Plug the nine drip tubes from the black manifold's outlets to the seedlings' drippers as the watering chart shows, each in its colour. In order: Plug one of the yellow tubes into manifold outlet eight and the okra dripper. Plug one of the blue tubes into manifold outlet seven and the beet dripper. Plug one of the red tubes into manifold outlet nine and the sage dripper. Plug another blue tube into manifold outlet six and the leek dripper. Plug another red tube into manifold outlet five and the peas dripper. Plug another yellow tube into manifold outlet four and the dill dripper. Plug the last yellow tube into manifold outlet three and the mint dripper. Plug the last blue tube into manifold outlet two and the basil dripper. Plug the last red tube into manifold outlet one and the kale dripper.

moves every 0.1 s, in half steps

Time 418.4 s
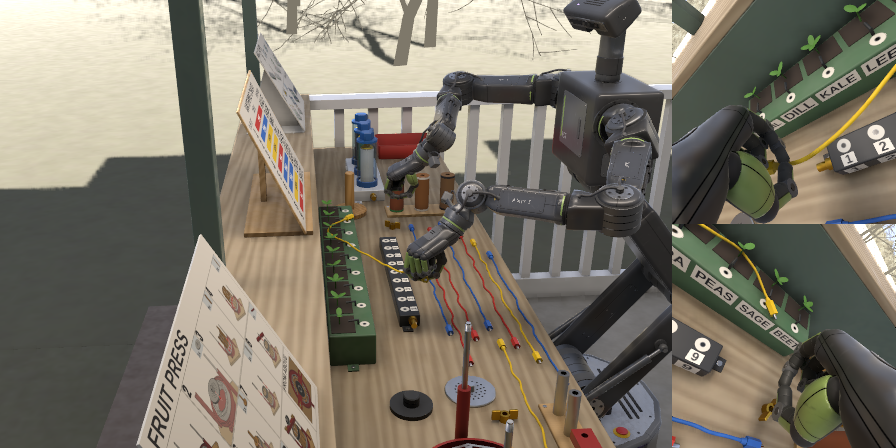C523 R543685736499599515400497509000t517540606i520552608m506544568r490541560l479540554e593618797 L545685607500599488597503525000t518461607i520449608m506455563r490457555l478458551e640633588

hold
hold
hold
hold
hold
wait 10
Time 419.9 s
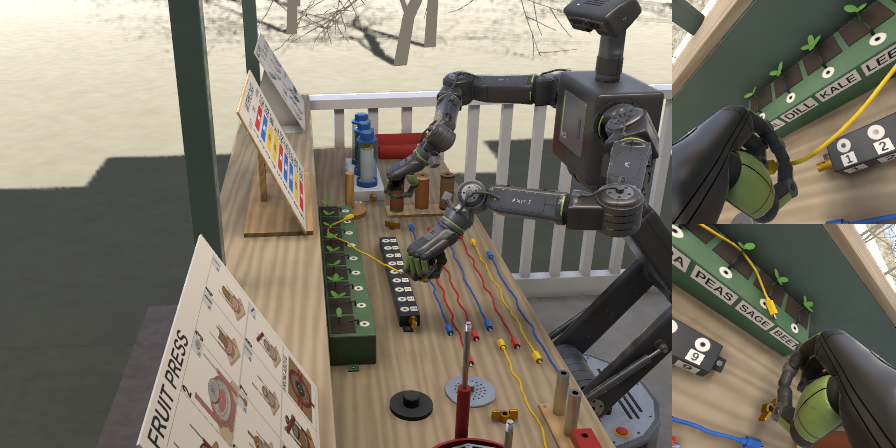C523 R543685736499599515400497509000t517540606i520552608m506544568r490541560l479540554e593618797 L545685607500599488597503525000t518461607i520449608m506455563r490457555l478458551e640633588

hold
hold
hold
hold
hold
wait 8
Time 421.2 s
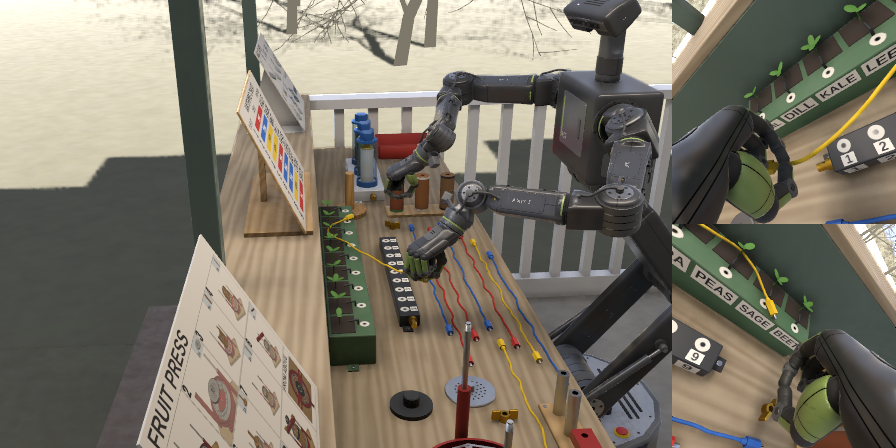C523 R543685736499599515400497509000t517540606i520552608m506544568r490541560l479540554e593618797 L545685607500599488597503525000t518461607i520449608m506455563r490457555l478458551e640633588

hold
hold
hold
hold
hold
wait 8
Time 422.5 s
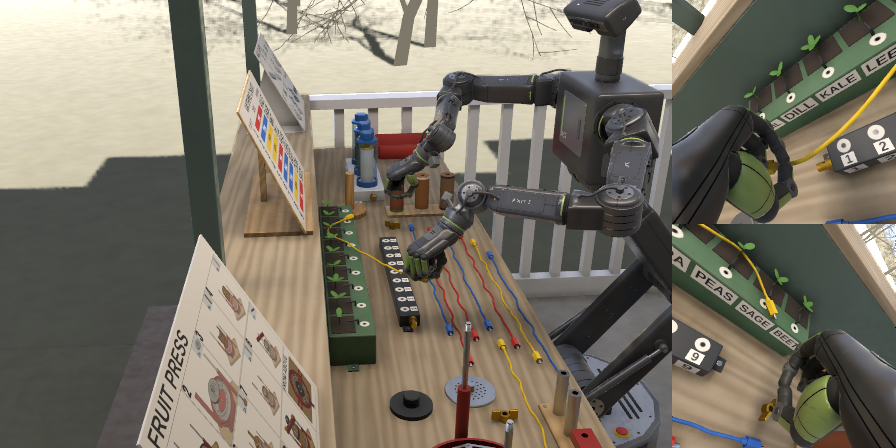C523 R543685736499599515400497509000t517540606i520552608m506544568r490541560l479540554e593618797 L545685607500599488597503525000t518461607i520449608m506455563r490457555l478458551e640633588

hold
hold
hold
hold
hold
hold
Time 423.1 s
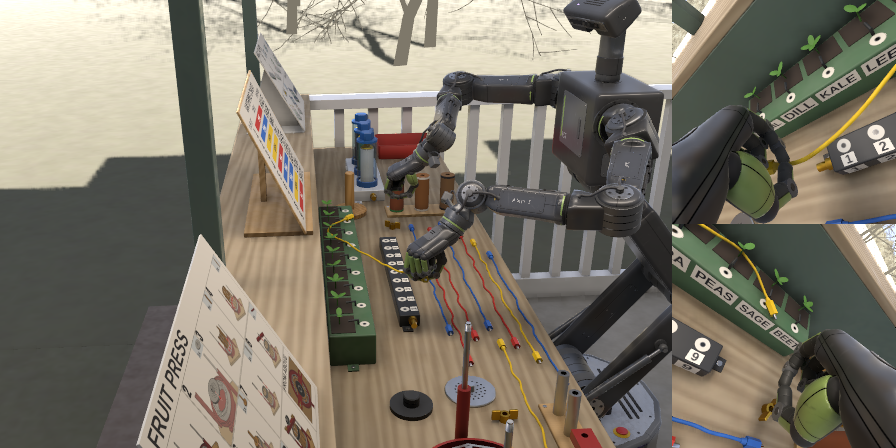C523 R543685736499599515400497509000t517540606i520552608m506544568r490541560l479540554e593618797 L545685607500599488597503525000t518461607i520449608m506455563r490457555l478458551e640633588

hold
hold
hold
hold
hold
